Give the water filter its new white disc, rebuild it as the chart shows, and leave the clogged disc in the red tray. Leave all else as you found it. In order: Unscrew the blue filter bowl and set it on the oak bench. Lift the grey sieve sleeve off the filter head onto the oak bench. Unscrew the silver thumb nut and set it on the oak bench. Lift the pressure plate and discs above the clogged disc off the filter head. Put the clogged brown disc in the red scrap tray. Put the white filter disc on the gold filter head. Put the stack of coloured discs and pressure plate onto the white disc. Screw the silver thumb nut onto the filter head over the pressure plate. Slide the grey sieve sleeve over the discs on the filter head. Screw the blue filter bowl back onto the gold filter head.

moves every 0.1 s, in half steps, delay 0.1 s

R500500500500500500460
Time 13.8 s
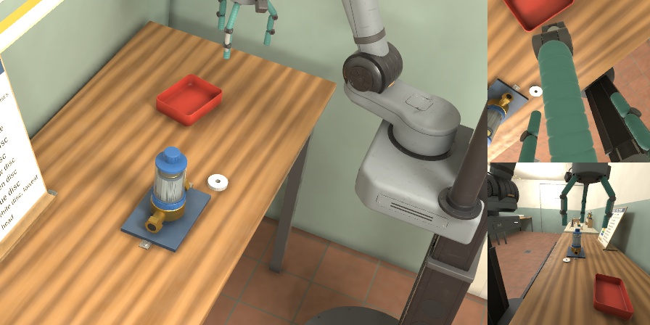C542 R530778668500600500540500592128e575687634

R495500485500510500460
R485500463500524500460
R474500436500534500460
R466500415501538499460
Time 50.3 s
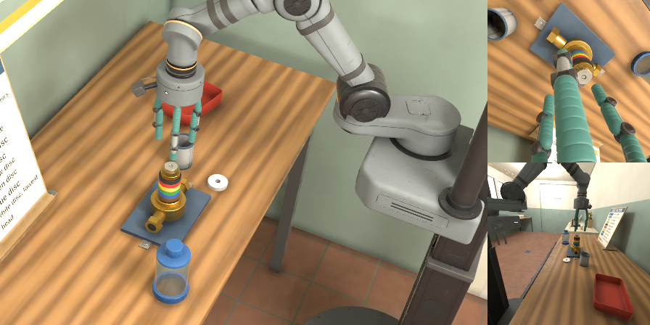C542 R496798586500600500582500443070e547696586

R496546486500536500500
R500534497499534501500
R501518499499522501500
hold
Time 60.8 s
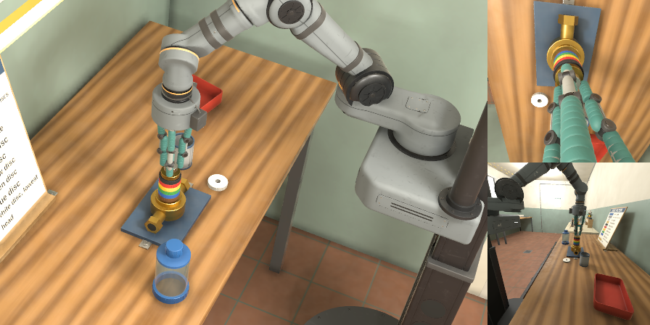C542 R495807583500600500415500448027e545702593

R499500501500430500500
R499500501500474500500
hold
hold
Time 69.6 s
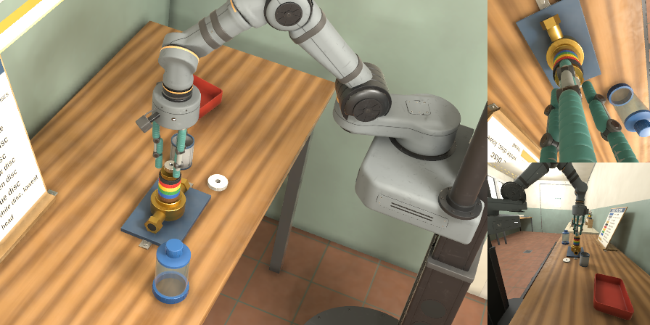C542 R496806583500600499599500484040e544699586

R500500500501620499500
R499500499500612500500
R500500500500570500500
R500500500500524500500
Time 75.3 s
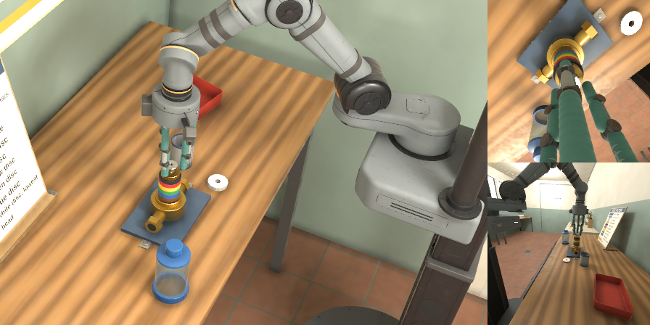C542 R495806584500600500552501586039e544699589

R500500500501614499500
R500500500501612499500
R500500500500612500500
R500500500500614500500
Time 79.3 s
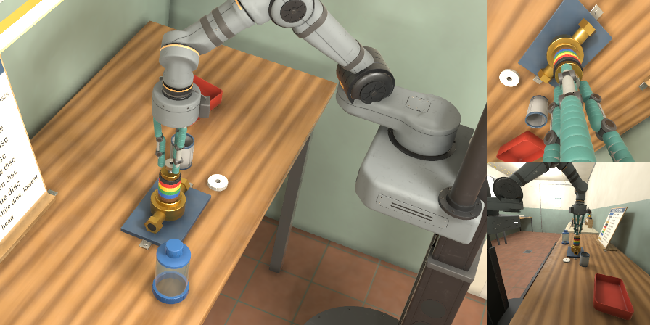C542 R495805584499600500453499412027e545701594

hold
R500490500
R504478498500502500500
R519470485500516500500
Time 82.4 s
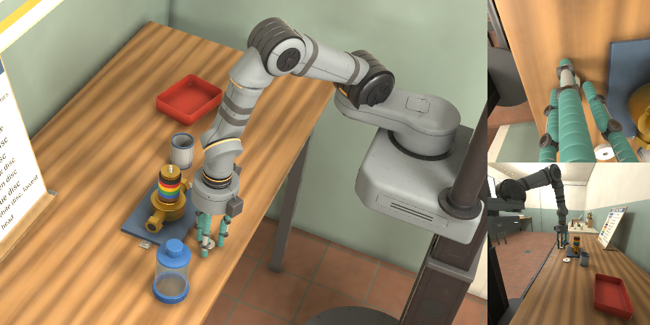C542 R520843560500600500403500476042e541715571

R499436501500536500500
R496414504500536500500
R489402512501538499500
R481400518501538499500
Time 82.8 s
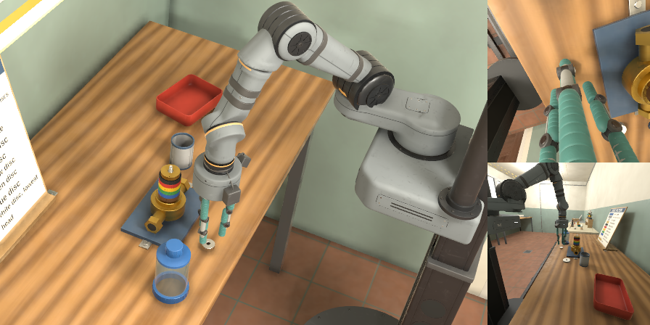C542 R520830560499600499400499501042e547705574

R472404525500538500500
R463410534500536500500
R453420546501536499500
R443434554501538499500
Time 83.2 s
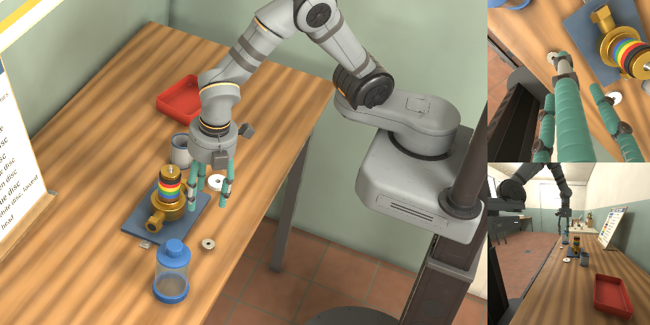C542 R513807566499600499405499532068e555694585

R434456561501538499500
R430476566500538500500
R441502557500538500500
R458528540500536500500
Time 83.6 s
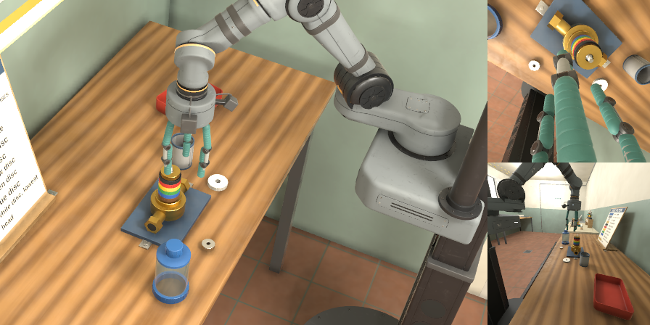C542 R501798578500600499416500554068e551695590

R477558520501536501500
R492582506501536501500
R500588500501536501500
R500582500500538503500
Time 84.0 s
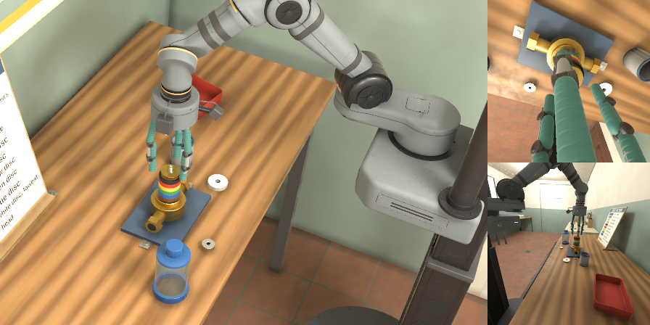C542 R495810583501600500434501575068e543702592

R500560500500536503500
R500536500500534500500
R500516500500522500500
R500504500
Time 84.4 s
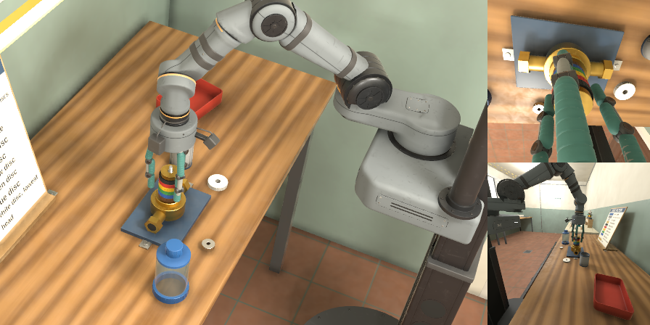C542 R495823584501600500459500591068e537709590

hold
hold
R500500500500500500474
hold
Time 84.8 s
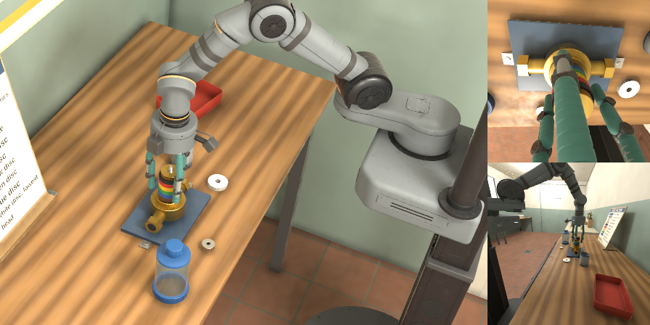C542 R495823584500600500460500592068e537709590

hold
hold
hold
hold
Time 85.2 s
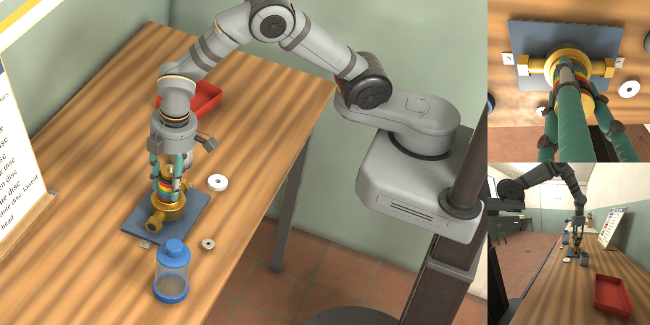C542 R495824583500600500460500592047e537709590

hold
R500500500500500500493
R500488500500500500504
R500466500
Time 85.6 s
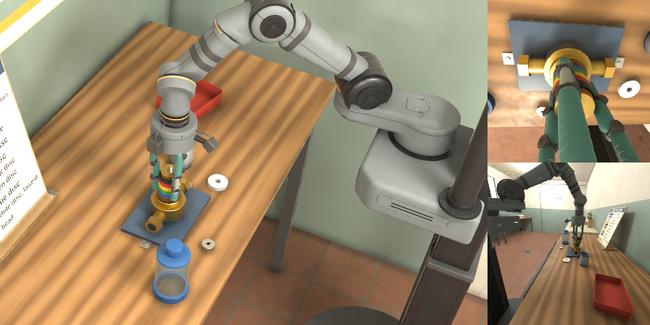C542 R495823583500600500460500592046e537709590

R499442501
R499426501
R499424501
R499432501
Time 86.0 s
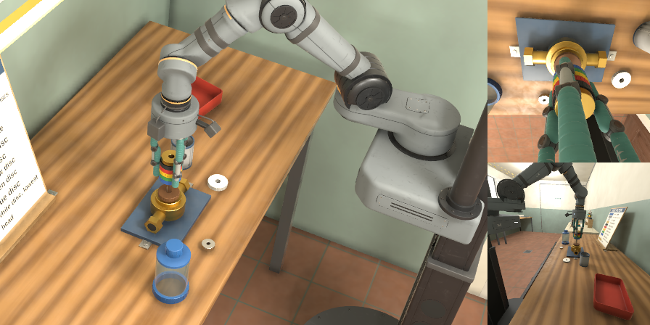C542 R495809583500600499460501592046e543701591

R504446501
R511462499
R524476500
R537482501
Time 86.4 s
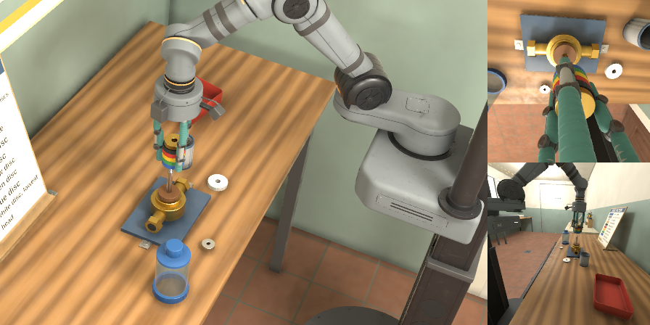C542 R498800584500600500460500592046e548697592

R551490503
R564500507500500500500
R570510506
R571518505
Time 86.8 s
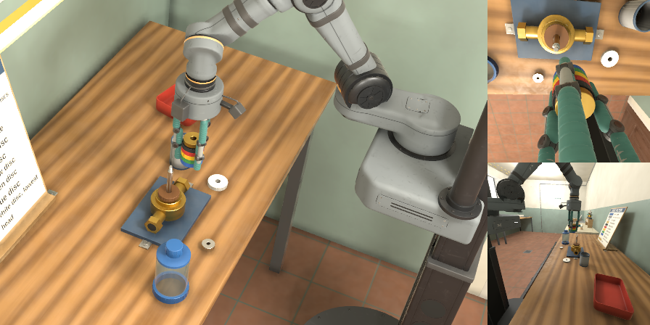C542 R511800585499600500460500592046e557690594

R565528505e525490512
R561538504
R555546504
R548552503
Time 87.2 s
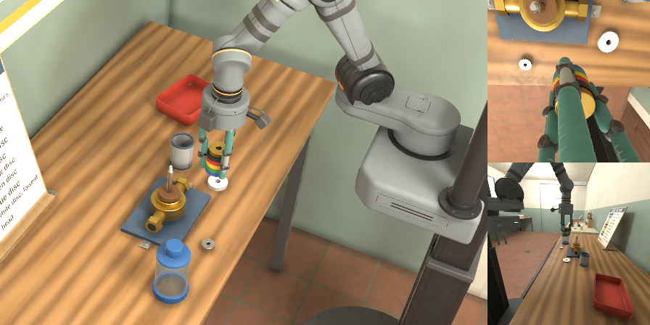C542 R522807585499600500460500592046e561689595

R541558502
R536562502
R529564504
R521566503
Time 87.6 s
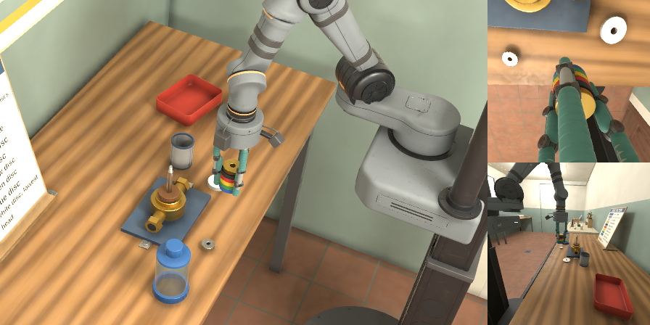C542 R531820586500600500460500592046e557692593

R516566501
R511568499
R506560500
R501550501
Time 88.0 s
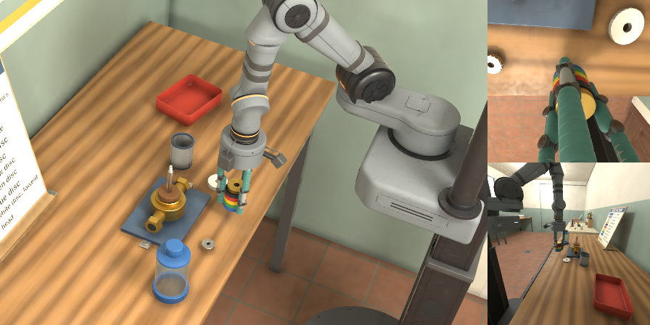C542 R534835586500600500460500592046e546702590

R500536500
R500524500
R500514500
Re519508512
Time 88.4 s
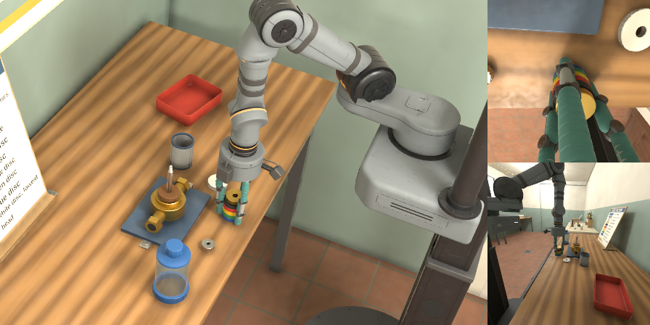C542 R534843586500600500460500592046e541710588

Re522504512
Re523504510
Re522504512
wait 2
R500502500500500500515
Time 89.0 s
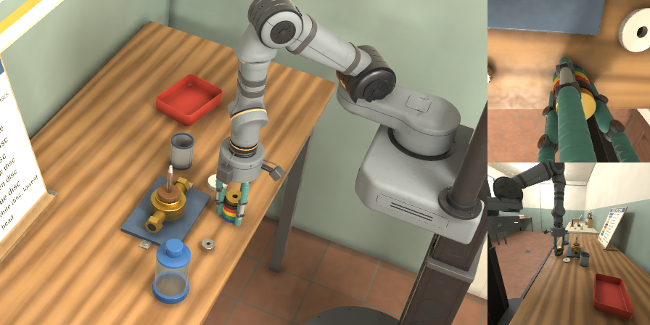C542 R534843586500600500460500592046e541710588

R500500500
hold
hold
hold
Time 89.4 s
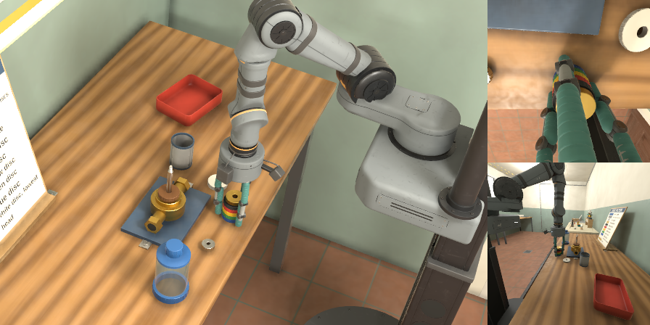C542 R534843586500600500460500592057e541710588

hold
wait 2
R500476500500508500506
R500448500500518500500e538456515
R501424499500522500500e558438520
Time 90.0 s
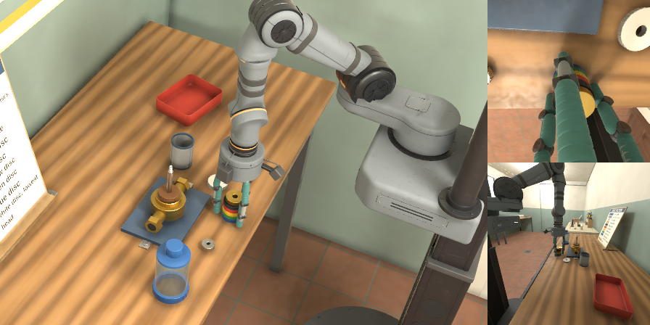C542 R534841586500600500462500593062e542709588

R500408500500522500500
R492398500500522500500
R482394500500522497500
R462398498500522497500
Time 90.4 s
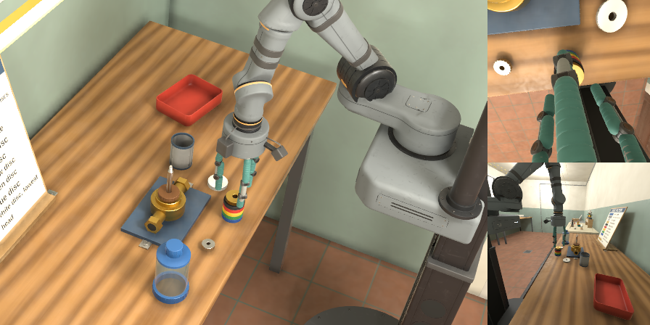C542 R533822586499600500478500597068e556694593

R440408494501522499500
R419424494501522499500
R403444494500522500500
R393466493500522500500
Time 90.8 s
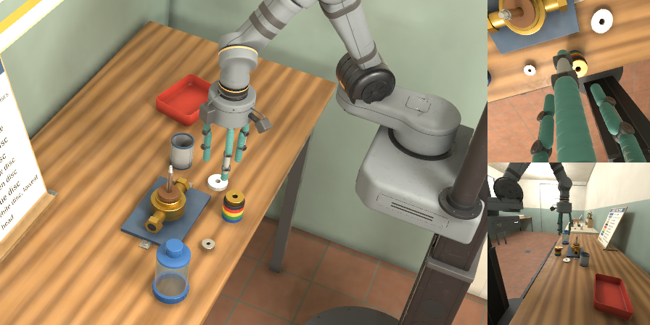C542 R522802585500600500494500600068e563688596

R391486493501520501500
R405510495501520501500
R429536495501522501500
R460566496501522501500
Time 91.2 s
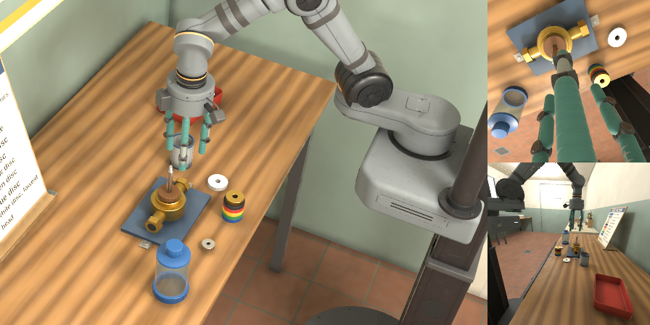C542 R500798584501600500509500600068e550695593

R484590499500522503500
R499600501500522503500
R501596501500522503500
R500572500500522503500
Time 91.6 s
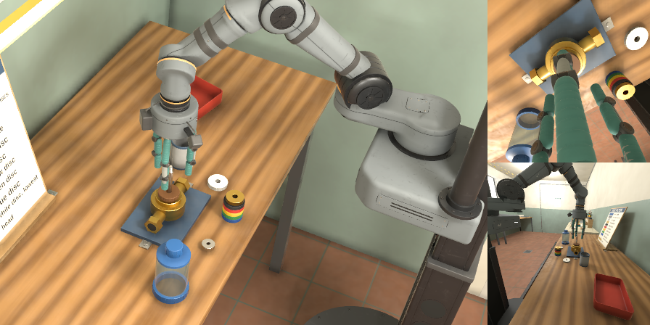C542 R495815583501600500526500597068e540705591

R500544500499520501500
R500518500499512501500
hold
R500500500
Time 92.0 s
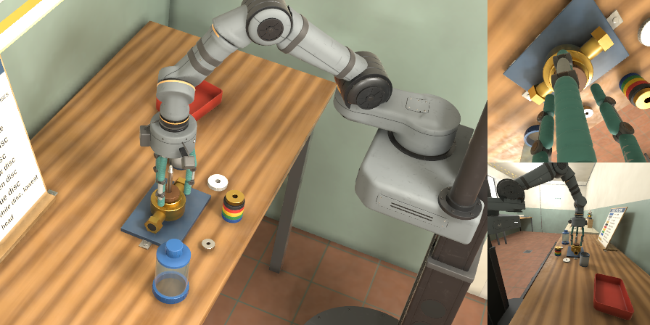C542 R495826583500600499539500592068e536710590

hold
R500500500500500500474
hold
hold
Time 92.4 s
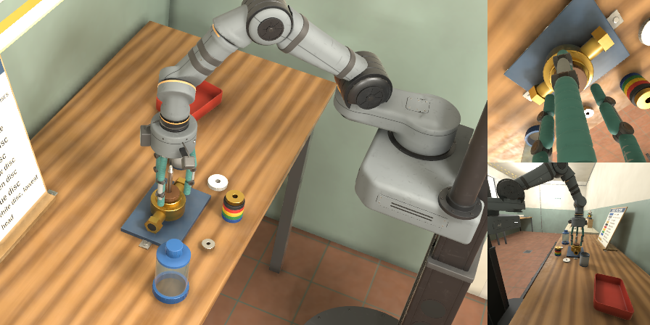C542 R495826583500600499539501592062e536710590

hold
hold
hold
hold
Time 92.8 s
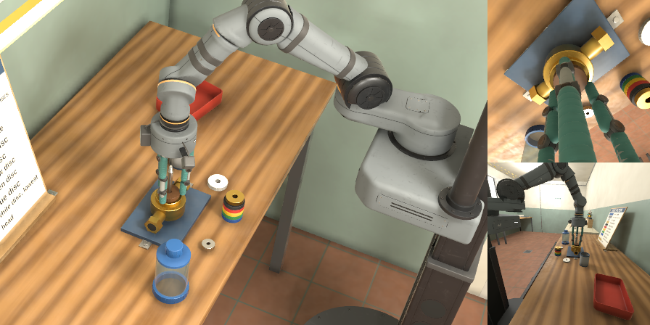C542 R495826583500600499539501592047e536710590

hold
R500498500
R500478500
R500454500
R501434501
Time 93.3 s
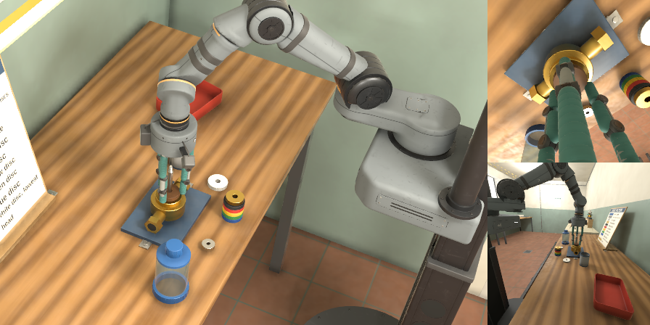C542 R495825583500600499539501592046e537709590

R501422501500502500500
R501418501501502499500
R500422506501502499500
R501436525
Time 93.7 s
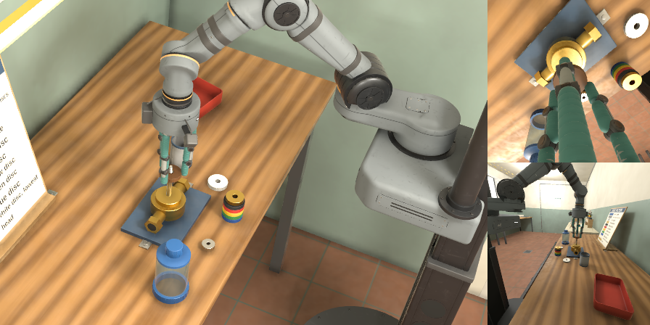C542 R495806583499600500540500592046e545699592

R503452554500502500500
R504468582500504500500
R506478600
R510486609500502497500
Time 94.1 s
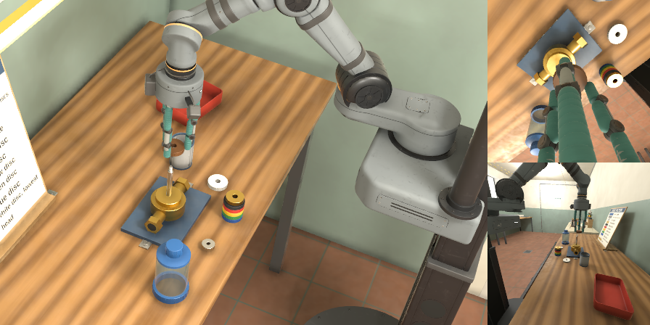C542 R496797594499600500541501591046e549696598

R510494609
R508500610500504500500
R507502609
R508506610
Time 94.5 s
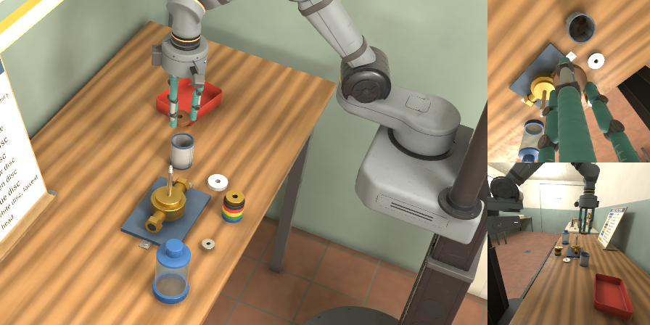C542 R498795617500600499543501590046e551696612

R508510607503502500500
R507514606
R507518606500502500500
R508522607500502500500
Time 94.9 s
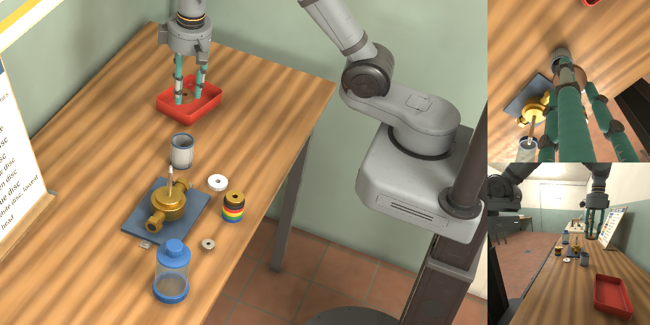C542 R500797641500600500544500590046e551699625

R508526607501504501500
R508532604
R506540600501502501500
R506550597
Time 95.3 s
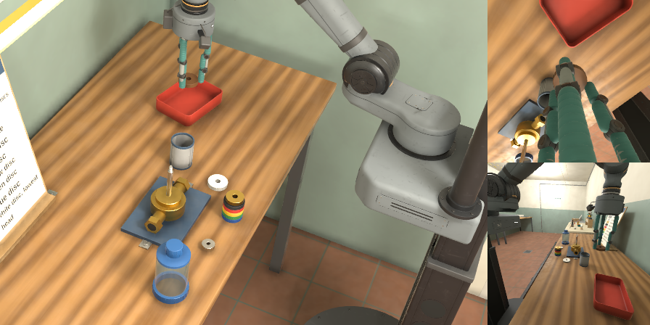C542 R502804666500600499546500589046e550710642

R505560590501502501500
R505572575
R503578559501502501500
R500570535
